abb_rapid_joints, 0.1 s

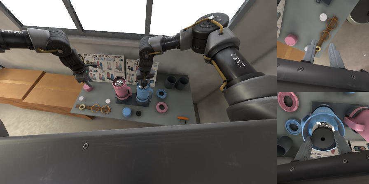R joints 92 7 -114 90 -67 3 -13, 512 -70 309, -1 0 -100, -10 100 0, 51. L joints 106 38 -124 108 -63 5 73, 499 299 362, 0 0 -100, -100 -10 0, 30. Torso joints 916. Base. Camera 116 -4 874, 49 -3 -87, -6 -100 0
T_ROB_R: MoveAbsJ [92.4,6.8,-113.6,89.8,-66.9,2.8,-12.5], vmax, fine, tool0;
T_ROB_R: g_MoveTo 51.3;
T_ROB_L: MoveAbsJ [105.5,38.0,-123.8,107.7,-63.5,4.7,72.6], vmax, fine, tool0;
T_ROB_L: g_MoveTo 29.7;
Set_torso [915.8];
Set_base [0.0,0.0,0.0];

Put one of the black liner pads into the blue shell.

T_ROB_R: MoveAbsJ [91.3,6.5,-114.2,88.7,-66.2,2.1,-13.2], vmax, fine, tool0;
T_ROB_R: g_MoveTo 70.3;
T_ROB_L: MoveAbsJ [105.5,38.0,-123.9,107.6,-63.5,4.7,72.6], vmax, fine, tool0;
Set_base [0.1,0.0,0.0];
